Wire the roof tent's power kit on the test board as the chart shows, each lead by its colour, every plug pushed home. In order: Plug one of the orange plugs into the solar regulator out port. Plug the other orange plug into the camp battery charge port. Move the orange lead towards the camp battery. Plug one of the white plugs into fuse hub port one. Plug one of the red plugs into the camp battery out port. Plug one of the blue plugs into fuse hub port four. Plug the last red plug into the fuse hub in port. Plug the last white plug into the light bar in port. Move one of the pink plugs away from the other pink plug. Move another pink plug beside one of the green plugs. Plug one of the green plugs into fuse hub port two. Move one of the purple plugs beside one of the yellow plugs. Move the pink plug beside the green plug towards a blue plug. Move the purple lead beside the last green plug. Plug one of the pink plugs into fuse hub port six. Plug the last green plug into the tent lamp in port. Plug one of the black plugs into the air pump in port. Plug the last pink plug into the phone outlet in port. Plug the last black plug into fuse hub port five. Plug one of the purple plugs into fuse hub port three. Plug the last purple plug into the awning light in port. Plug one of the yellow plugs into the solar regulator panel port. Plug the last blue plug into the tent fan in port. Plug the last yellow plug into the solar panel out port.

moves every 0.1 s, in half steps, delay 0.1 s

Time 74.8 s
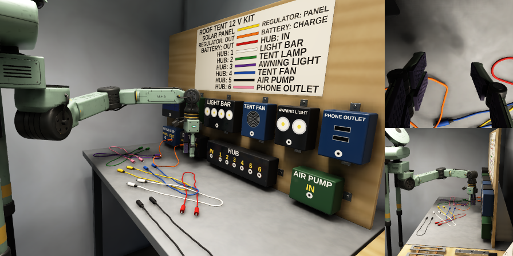C509 R503570507500600500526500403054e412514510

R471500500500480500500
R449498503501464498500
R434498503501450498500
R430498502501440498500e428486503
R432498502499436498500e429480498
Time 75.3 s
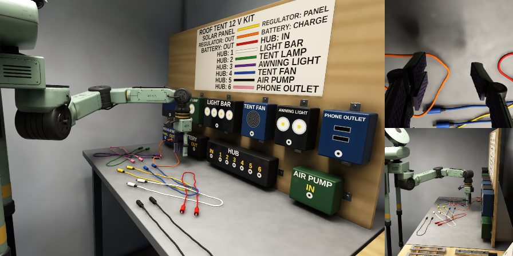C509 R490569508502600502557500418054e398513511

R432498502501432498500
R434498501501432498500
R440498501502434499500
R440498503500434500500e447482489
R442498503502434499500e448478486
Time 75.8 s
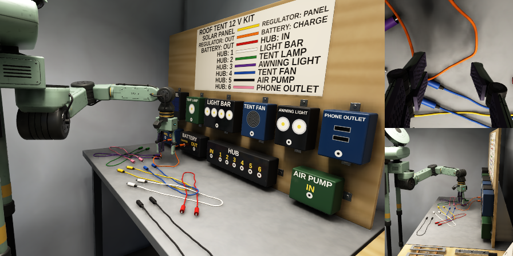C509 R473569508502600505593500464054e381508509

R442498503502434499500e449476484
R442498501502434501500
R444498502502434501500
R444498502502434501500
R442498503502434501500e454476478
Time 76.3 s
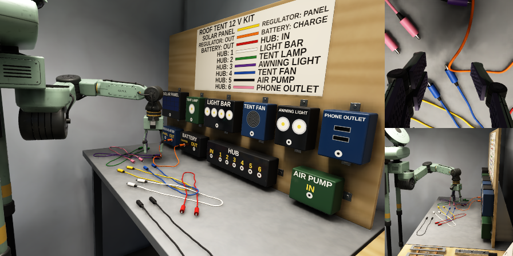C509 R458568508499600508597499523054e369503505

R440498501502434501500e455474476
R440498501501432502500e455474474
R438498502501434502500e455486476
R434498501501434504500e451514481
R431498500501436504500e448518480
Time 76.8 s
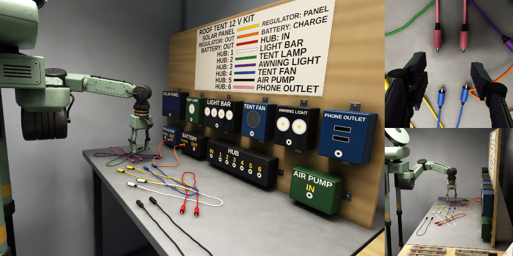C509 R444568509494600507572500569054e359499500

R427500501501436504500
R430498502501444504500
R440498501501456502500
R452498502501472502500
R469498501501486502500
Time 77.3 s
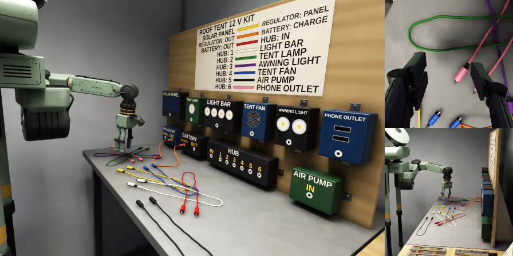C509 R427567509489599504531500595054e346500492

R483500499
hold
hold
hold
B500499500
B500495500
